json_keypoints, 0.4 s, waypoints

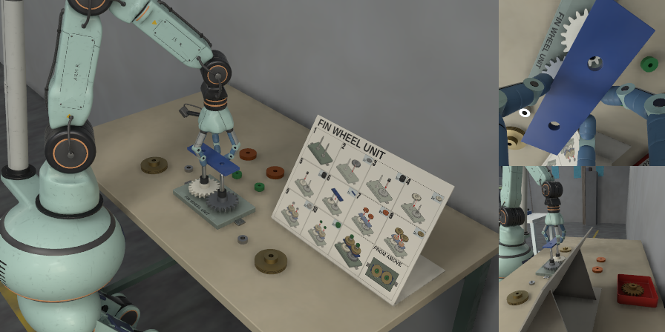R 307 -134 997, -1 0 -100, 100 1 -1, 46, tips 0 -40 147, 19 18 144, -19 19 143. Base. Camera -530 -1317 1883, 53 66 -54, 78 -62 1
{"arm": {"points": [307.9, -134.9, 1116.8, 274.2, -134.7, 997.0, 340.2, -133.9, 996.7], "thumb": [0.0, -40.1, 146.8], "index": [18.9, 18.5, 143.6], "middle": [-18.8, 18.5, 143.4]}, "base": [0.0, 0.0, 0.000]}

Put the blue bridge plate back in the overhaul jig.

{"arm": {"points": [306.6, -135.0, 1106.6, 280.4, -134.5, 986.7, 331.4, -134.4, 986.5], "thumb": [0.0, -22.2, 141.8], "index": [14.9, 8.5, 140.6], "middle": [-14.9, 8.5, 140.4]}, "base": [-0.1, 0.2, 0.000]}
